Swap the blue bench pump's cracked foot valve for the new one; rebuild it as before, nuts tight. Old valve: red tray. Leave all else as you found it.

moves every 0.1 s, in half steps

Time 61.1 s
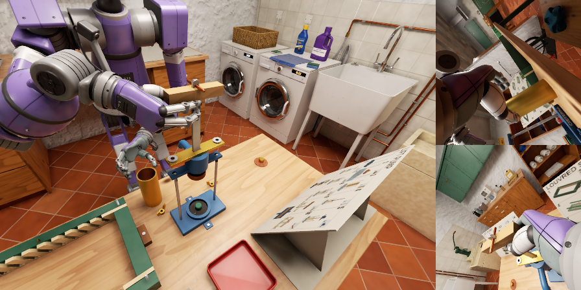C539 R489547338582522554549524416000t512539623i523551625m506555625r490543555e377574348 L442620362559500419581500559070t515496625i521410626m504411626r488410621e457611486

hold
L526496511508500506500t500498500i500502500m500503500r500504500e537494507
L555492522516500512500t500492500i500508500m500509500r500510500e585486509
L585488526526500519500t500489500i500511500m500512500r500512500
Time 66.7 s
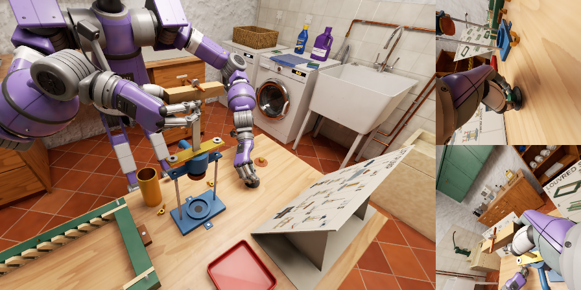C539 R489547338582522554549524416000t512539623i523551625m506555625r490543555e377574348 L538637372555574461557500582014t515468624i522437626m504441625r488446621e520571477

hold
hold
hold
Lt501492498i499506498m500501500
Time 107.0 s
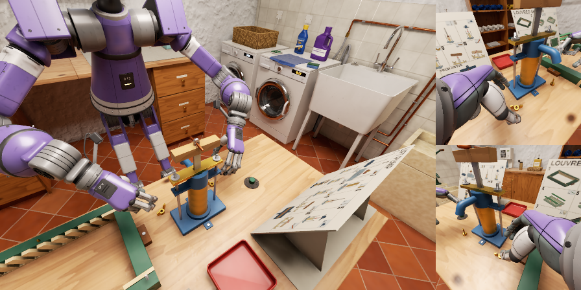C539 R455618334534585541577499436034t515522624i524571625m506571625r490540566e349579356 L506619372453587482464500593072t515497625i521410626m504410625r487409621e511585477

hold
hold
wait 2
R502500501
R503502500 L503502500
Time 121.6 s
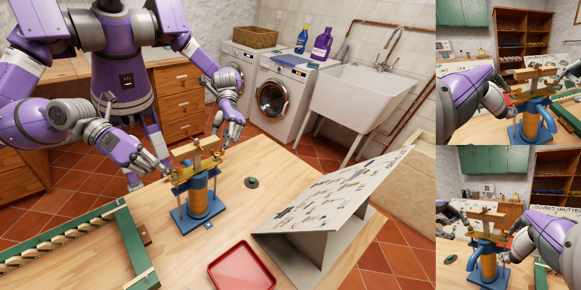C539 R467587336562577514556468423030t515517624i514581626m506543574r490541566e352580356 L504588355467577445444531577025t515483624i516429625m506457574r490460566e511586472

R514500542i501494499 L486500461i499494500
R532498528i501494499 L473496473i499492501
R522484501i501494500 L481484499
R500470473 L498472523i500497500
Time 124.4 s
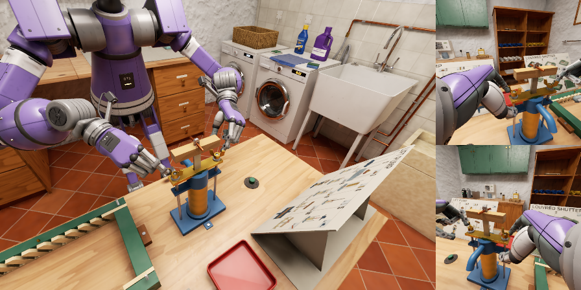C539 R467588336562577514556469423030t515517624i514581626m506543574r490541566e352581356 L504588355467577445444531577026t515483624i516428625m506456574r490460566e512585472

R514500542i501493499 L486500461i499494500
R534500532i501493499 L471500472i499493501
R532500518i501494500 L474498484i499494501
L486498495
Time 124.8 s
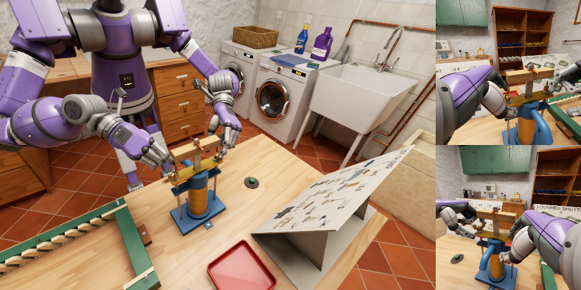C539 R472587341562577514556469423026t515517624i515572625m506543574r490541566e357584358 L501588350467577445444531577030t515483624i514421626m506456574r490460566e509587466

Ri500501500 Li501500500
Ri500503500
L498500499i502502500
R500500500i500503501 Li501503500
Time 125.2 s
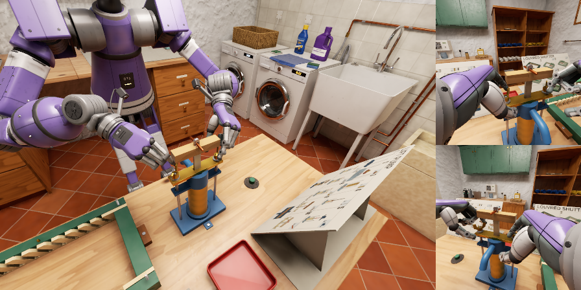C539 R472588342562577514556469423026t515517624i515573625m506543574r490541566e357584358 L500588350467577445444531577030t515483624i514420626m506456574r490460566e509587466

Ri500504501 Li501504500
Ri500505501
Li501504499
Li501504499
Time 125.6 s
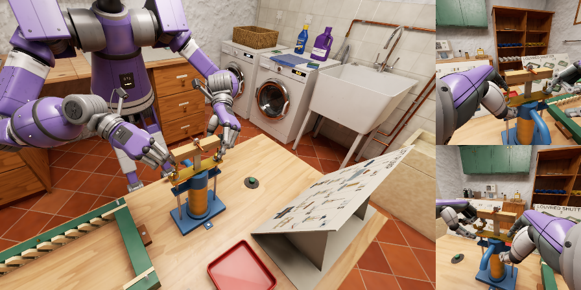C539 R472588342562577514556469423027t515517624i515574625m506543574r490541566e357584358 L500588350467577445444531577029t515483624i515422625m506456574r490460566e509587465

Ri500505500 Li501504499
Li501505500
R495490489i500506500e494486491 L503492510
R484474474e486472482 L513476524
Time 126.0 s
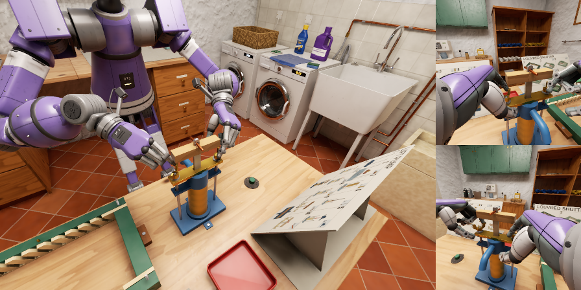C539 R472587341562577515556469423027t515517624i516574625m506543574r490541566e357584357 L500587351467577445444531577029t515483624i515423625m506456574r490460566e509587466

R493470458e495470479 L505472538i501505500
R516482453i499505500e519480479 L482482543i501502500
R535504464i500498500 L467506536i500498500
R534526483i500496500 L470526515
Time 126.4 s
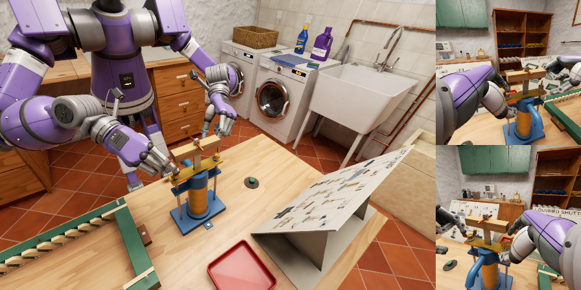C539 R475585333562577515556469423029t515517624i515579625m506543574r490541566e359580353 L497585359467577445444531577027t515483624i516425625m506456574r490460566e510586472

R511528495 L489528505i499498500
R480518493 L517518507
R460504498 L539504503
R456500510 L543500491
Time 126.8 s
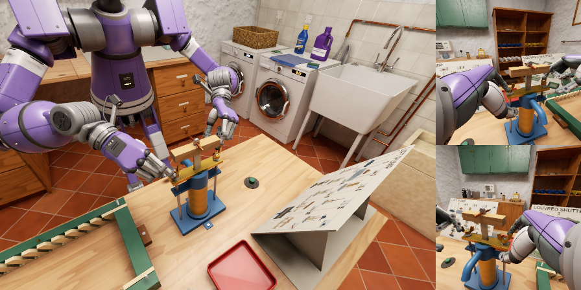C539 R471588332562577514556469423029t515517624i515579626m506543574r490541566e357580355 L501588359467577445444531577027t515483624i516426625m506456574r490460566e510586475

R465500524 L536500474i499498500
R481500540i500495499 L521500461i499497500
R503500544i500494499 L497500459i499494501
R527500539i501493499 L476500465i499493501
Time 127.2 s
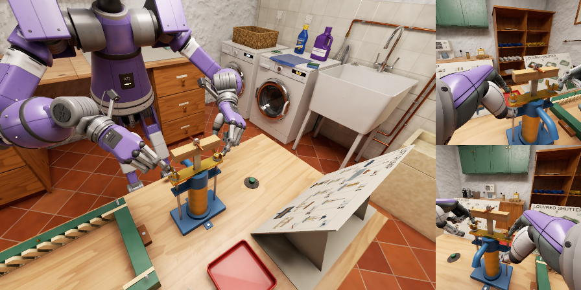C539 R468588338562577514556469423030t515517624i514579625m506543574r490541566e352582357 L504588353467577445444531577026t515483624i515428625m506456574r490460566e511585469

R528490515i501493500 L474492484i499493501
R508476486 L494476513i500496500
R501470464 L497470535500500500500i501499500
R517482456i500502500 L480482545i501501500
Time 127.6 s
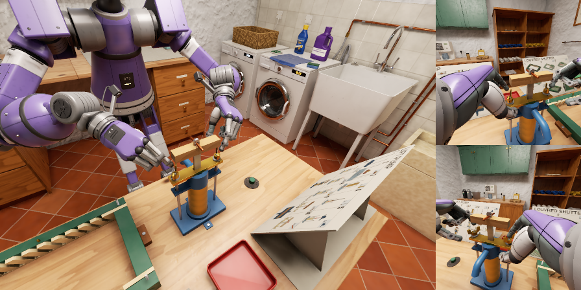C539 R471584336562577514556469423026t515517624i515573625m506543574r490541566e356581355 L501584356467577445444531577030t515483624i515420626m506456574r490460566e511585469

R533504464i500503500 L466506534i501503500
R534526483 L468526514
R512530494i500502500 L488530504e492508514
R479518495 L517516507i500501500
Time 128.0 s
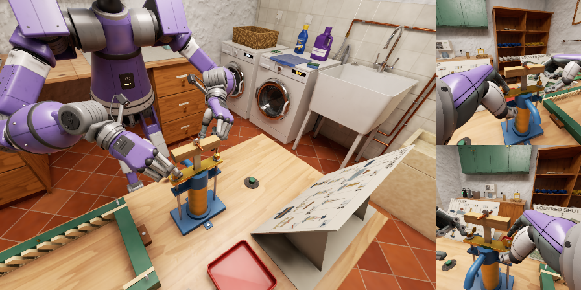C539 R475588332562577514556469423028t515517624i515576625m506543574r490541566e361582355 L496588359467577445444531577028t515483624i516423626m506456574r490460566e509588473

R460504498e456486500 L538504505
R459500510 L546504494
R465500524 L537502475i498499500
R478500541i500495500 L523500460
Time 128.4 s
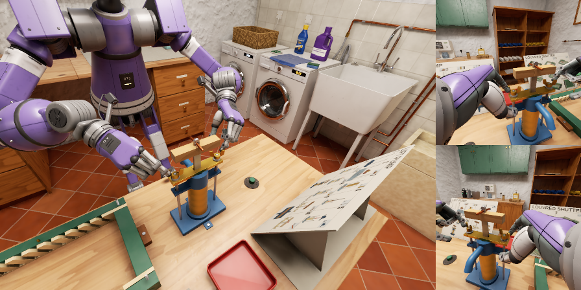C539 R468588335562577514556469423030t515517624i515581625m506543574r490541566e353580356 L504588356467577445444531577026t515483624i515428625m506456574r490460566e512585474

R502500546i500494500 L500500458i498495500
R527500539i501493500 L477500467
R528492515i502493500 L474490484i499493500
R506476487 L492474511i500496500
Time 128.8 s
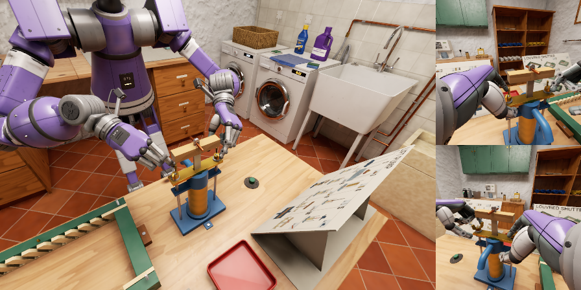C539 R471587340562577514556469423026t515517624i515572625m506543574r490541566e356583357 L501587352467577445444531577029t515483624i513421625m506457574r490460566e510586467

R499470463 L497470532i501498500
R518482454i500502500 L480482545i501501500
R535504464i499503500 L466508537i501503500
R533526484i499503500 L470526515
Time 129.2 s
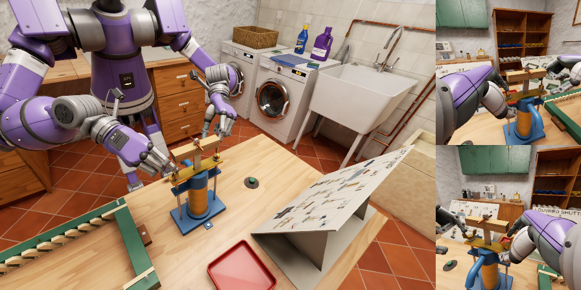C539 R475585333562577515556469423027t515517624i515575625m506543574r490541566e359580354 L497585359467577445444531577029t515483624i515422625m506456574r490460566e511586472

R511530495 L489530505
R479518495 L518516506
R461504497 L539504503
R457500509 L547504492
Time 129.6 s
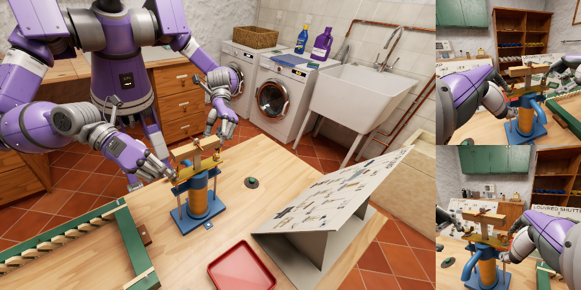C539 R471588332562577514556469423029t515517624i515579626m506543574r490541566e357581355 L500588359467577445444531577027t515483624i516425625m506456574r490460566e510586475

R465500524 L537502475
R478500541i500495500 L521500461
R500500544 L497500459i498495501
R527500539i501493499e527516504 L477500467i499494501
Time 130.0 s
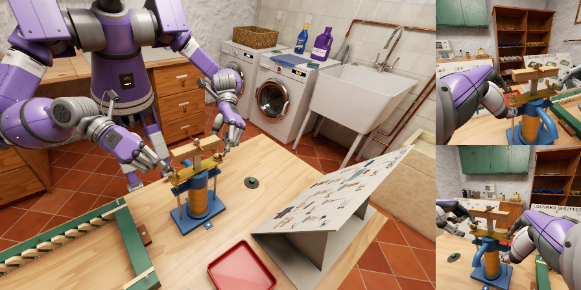C539 R468588338562577514556469423030t515517624i514580626m506543574r490541566e352583358 L504588353467577445444531577026t515483624i515428625m506457574r490460566e511585469

R534500524i502493499 L472500478i499493501
L481498489
Li501499500
R500500500i500501501 L496500499
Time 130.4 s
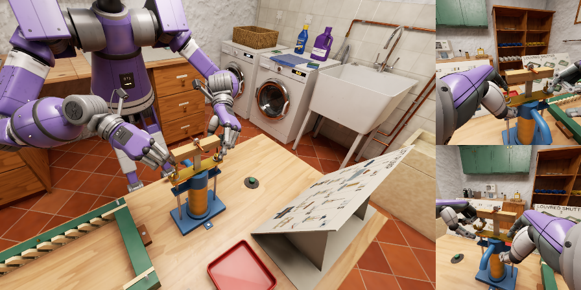C539 R472588342562577514556469423026t515517624i516573625m506543574r490541566e357584358 L500588350467577445444531577030t515483624i514420626m506456574r490460566e509587466

Ri500503501 Li501502500
Li501502500
Ri500503500 Li501503500
Ri499504500 Li502504500
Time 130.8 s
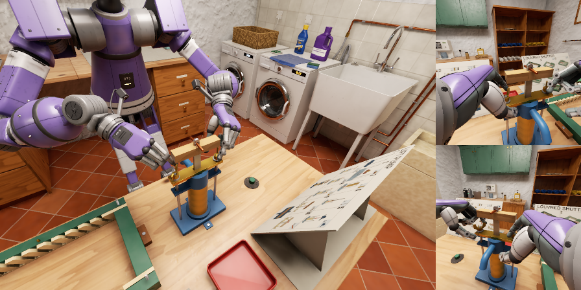C539 R472588342562577514556469423027t515517624i516574625m506543574r490541566e357584358 L500588350467577445444531577030t515483624i514421626m506456574r490460566e509587466

R495492489 L504490508
R486476475i499505500 L511476523i502504500e519480521
R493472458 L503472537i501504499
R518482454i500502500 L482484543
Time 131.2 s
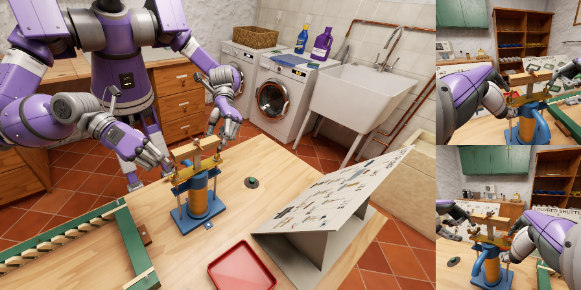C539 R471584336562577514556469423029t515517624i515578625m506543574r490541566e356581355 L501584356467577445444531577027t515483624i516425625m506456574r490460566e512584469

R534506466i500499500 L467506536i499499500
R534524483 L470526515
R512530494 L489530505
R480518493i500499500 L518518506
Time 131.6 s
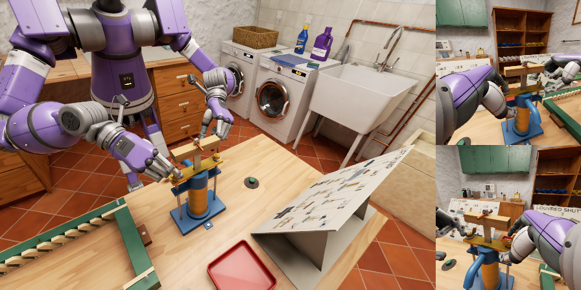C539 R476588332562577515556469423028t515517624i515577625m506543574r490541566e361582355 L497588359467577445444531577028t515483624i515424625m506456574r490460566e509587473

R460504498 L539502503
R456498510 L545500492
R466500527 L535502476i499498500
R481500540i501495500 L521500461
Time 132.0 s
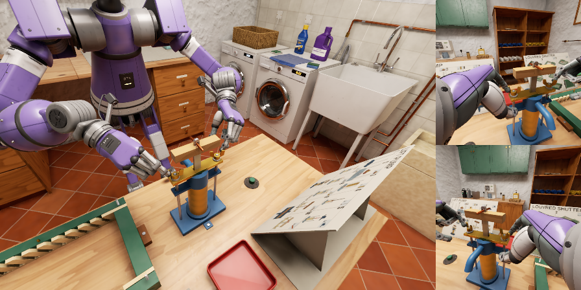C539 R468588335562577514556469423030t515517624i514581625m506543574r490541566e353581356 L504588356467577445444531577026t515483624i516428625m506456574r490460566e512584474

R501500543i501494500 L499500457i498495500
R525500537i501493500 L478500465i499494501
R528492515i502493499 L475492487i499493501
R508476489e510482483 L492476511
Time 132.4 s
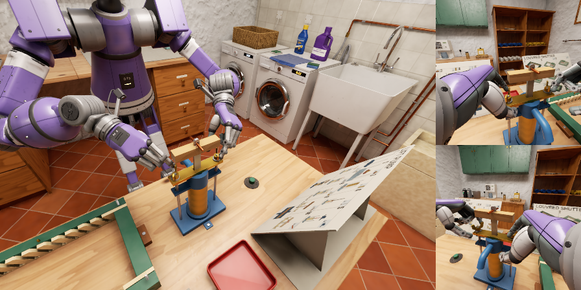C539 R471587340562577514556469423026t515517624i515572625m506543574r490541566e356584358 L501587352467577445444531577029t515483624i514421626m506456574r490460566e510586467

R501470464i501499500 L497470532i501499500
R518482454i500502501 L480482545i501501500
R534506466i499503501 L466508537i501503500
R534526483 L470526515
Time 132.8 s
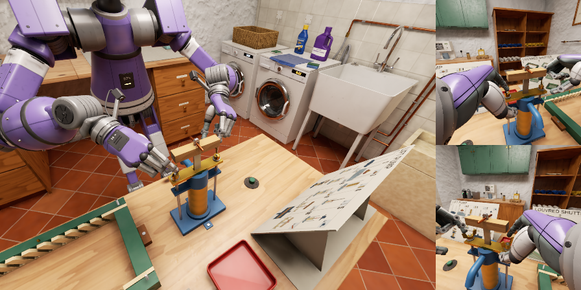C539 R475585333562577515556469423027t515517624i515575626m506543574r490541566e359580354 L497585359467577445444531577029t515483624i515422626m506456574r490460566e511586473

R511530495 L490528503
R480518493i500501500 L518516506
R460504498 L538504505
R456500510 L546504494
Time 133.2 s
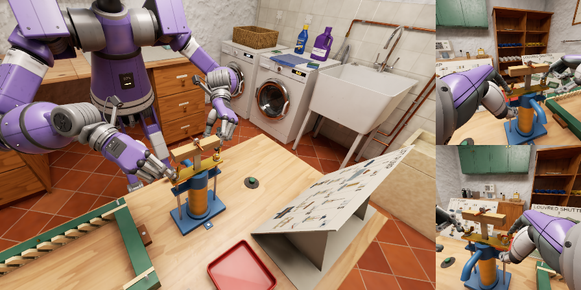C539 R471588332562577514556469423029t515517624i515579626m506543574r490541566e357581355 L500588359467577445444531577027t515483624i516425626m506456574r490460566e510586475

R464500526 L537502475
R479500539i500495499 L521500461i498497500
R501500543i500493499 L499500457i498495500e499502457
R527500539 L477500464
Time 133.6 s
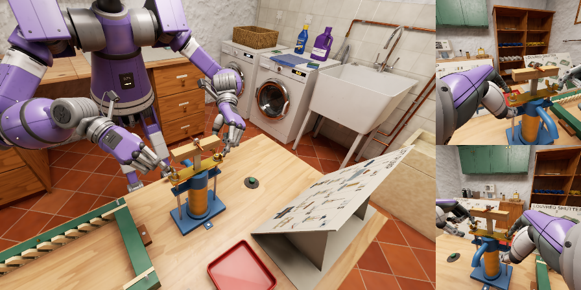C539 R468588339562577514556469423029t515517624i514579625m506543574r490541566e352583358 L503589352467577445444531577027t515483624i514426625m506456574r490460566e511585469

R533500526i501493499 L472500478i499493500
R522500513i501495500 L480500491i500496500
Li501498500
Ri500502501 Li501500500
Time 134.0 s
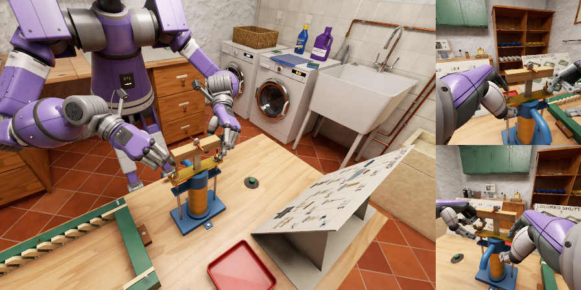C539 R472588342562577514556469423026t515517624i515573625m506543574r490541566e357585358 L500589350467577445444531577030t515483624i514420625m506456574r490460566e510586466

Li502502500
Ri500503500
Ri500504500 Li502503500
Li501504500
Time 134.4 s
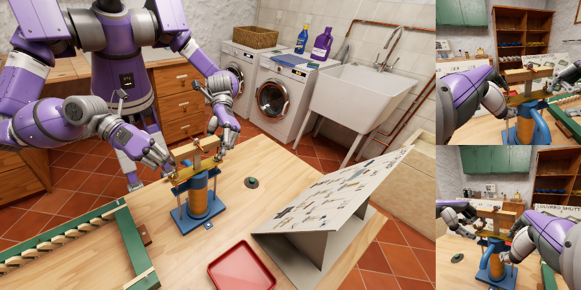C539 R472588342562577514556469423026t515517624i515573625m506543574r490541566e357585358 L500589350467577445444531577030t515483624i515421625m506456574r490460566e510586466

Ri500505500
Li501504500
Ri500506501 Li501504500
R493490493t500501500i500505501 L505490506t500498500
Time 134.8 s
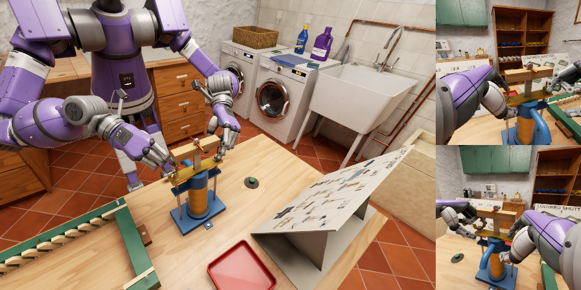C539 R472588342562577514556469423027t515517624i515575625m506543574r490541566e357585358 L500589350467577445444531577029t515483624i515422625m506456574r490460566e510586466

R481474479e480472483 L519474518t501489499i501512499m500500498r500500498
R476472461510500500500 L531474522502502511500t501479496i502521496m500500497r500500497
R485494448531496498500i499500500 L540494516508504530500t500502500i500498500m500500501r500500501
R497514439547494496500i500498500 L541514507512504545500m500500502r500500502
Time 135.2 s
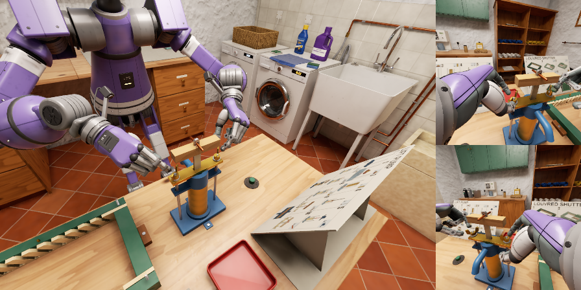C539 R469585335562575522557476421028t515518624i515578626m506543574r490541566e354579355 L505585354459575448442524578009t516470622i516436623m506457572r490460564e513582469

R501520432551496494500i500497500 L541520505510504551500t499512502
R509526450543496494500 L526526499509504543500i499497501
R521536478530498496500 L504536491505504528500
R529534504514498498500 L483536483504502512500
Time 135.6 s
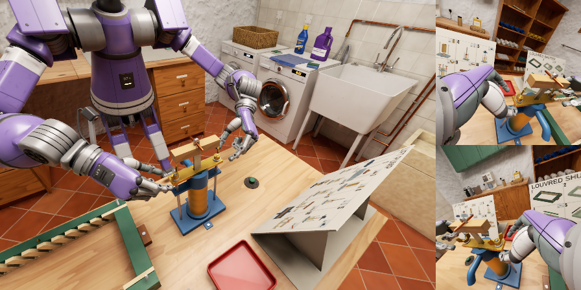C539 R472591326564562546559499419027t515518624i515575626m506543574r490541566e357577352 L509591353437562454441501581026t515482624i515425626m506457574r490460566e514581468

R531524515504500501500 L473524479
R526512516 L477510481
L487504491
R502500504
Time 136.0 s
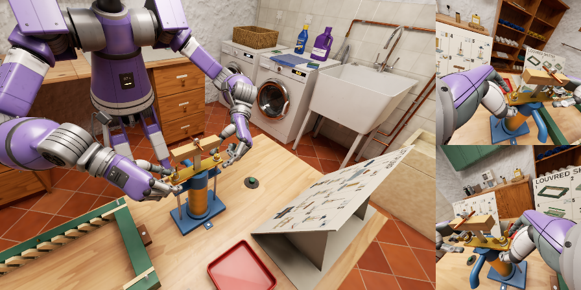C539 R476593329564562546559500419027t515518624i515575626m506543574r490541566e362579353 L505593350436562454441500581026t515482624i515425626m506457574r490460566e512583465

hold
L500500500
hold
Rt500502500i500496500 Lt500496500i500504499
Rt500508500i500491500 Lt500491500i500507499
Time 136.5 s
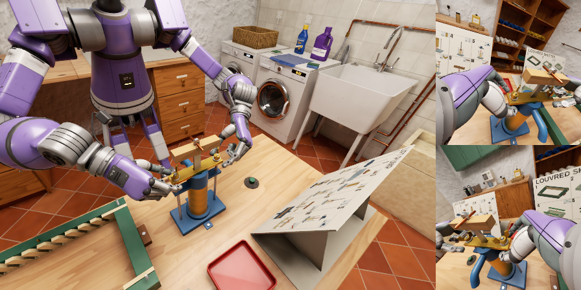C539 R476593329564562546559500419024t515519624i515573626m506543574r490541566e361579353 L505593350437562454441500581023t515480624i515427625m506457574r490460566e512583465

Rt500511500i500494500 Lt500490500i500506500
Rt500506500i500493499 Lt500496500
Rt499500500 Lt500502500i500504500
Rt500502499i501494499 Lt500499499i500503499
Rt500507498i501491498m500500497r500500497 Lt501493499i501506499m500500498r500500498
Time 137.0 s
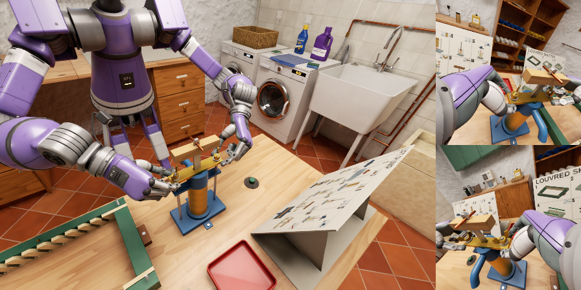C539 R476593329564562546559500419015t515525624i515567625m506543574r490541566e361579353 L505593350436562454441500581016t515475624i515432625m506457574r490460566e512583465

R500500500t501509498i501490498 Lt501489498i501509498m500500497r500500497
Rt501509498i501490497m500500497r500500497 Lm500500497r500500497
Rt501509498m500500497r500500497 Li501510498m500500497r500500497
Rm500500497 Lm500500497r500500497
Ri501490498m500500497r500500497 Lm500500497r500500497
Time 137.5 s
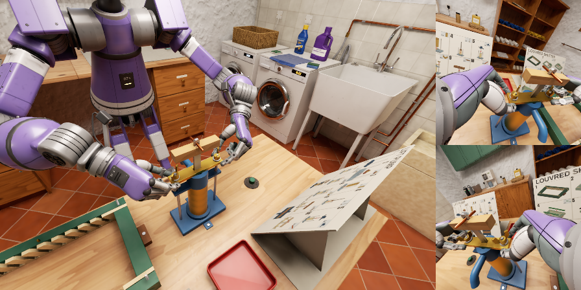C539 R476593329564562546559500419014t515526624i515566625m507544569r490541561e361579353 L505593350437562454441500581014t515473624i515433625m507456569r490460561e512583465

Lm500500497r500500497
Rm500500497r500501497
R501500498 Lm500500497r500499497
R503500500m500500497r500501498 L502500501
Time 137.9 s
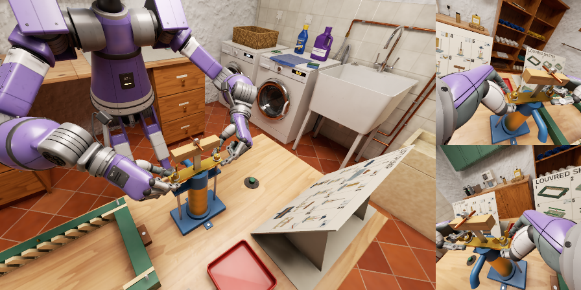C539 R476593329564562546559500419014t515526624i515566625m507544565r490542557e362579353 L505593350437562454441500581014t515473624i515433625m507456565r490459557e512583465

hold
L503500500499500502500m500499498r500499499
Rm500501499r500501499
hold
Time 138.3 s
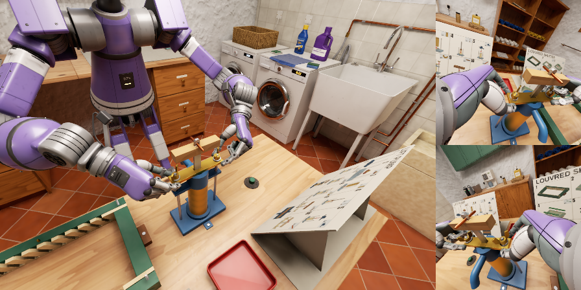C539 R476593329564562546559500419015t515526624i515566625m507545563r490543556e362579353 L506593350436561454441500581014t515474624i515433625m507455563r490457556e512583465

Lr500499500
hold
hold
R501500498
hold
R503500500
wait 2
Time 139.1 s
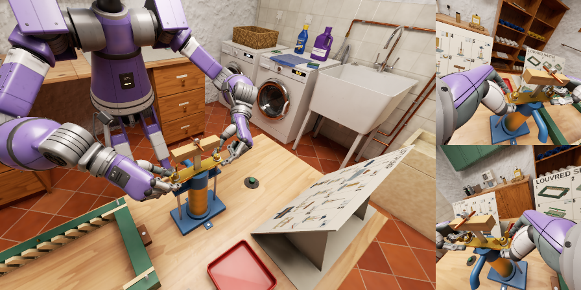C539 R476593329564562546559500419015t515526624i515566625m507545563r490543556e362579353 L506593350436561454441500581014t515474624i515433625m507455563r490457556e512583465

R500500500
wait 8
R499500502
hold
hold
hold
Rt500505499i501495499 Lt500495499i501505499
Rt499500500i500499500 Lt501500500i500501500
Rt500499500i500501500 Lt500501500i500499500
Rt500498500i500502500 Lt500502500i500498500
Rt500498500i500502500 Lt500502500i500498500
Rt500497500i500503500 Lt500503500i500497500
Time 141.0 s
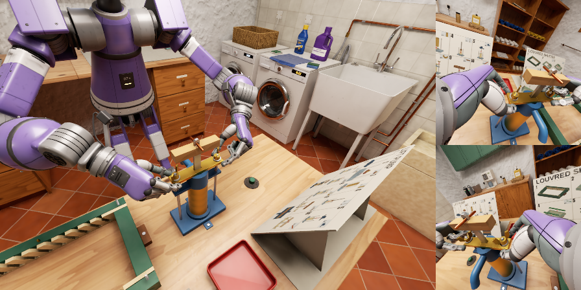C539 R476593329564562546559500419019t515523624i515568626m507545563r490543556e362579353 L506593350436561454441500581018t515476624i515431626m507455563r490457556e512583465

Rt500493500i500508500m500499504r500499504 Lt500507500i500493500m500501504r500501504
Rt500495500m500500506r500498506 Lm500502507r500501505
Rm500500506r500498507 Lm500501507r500501505
Rm500500506r500499505 Lm500500506r500501505
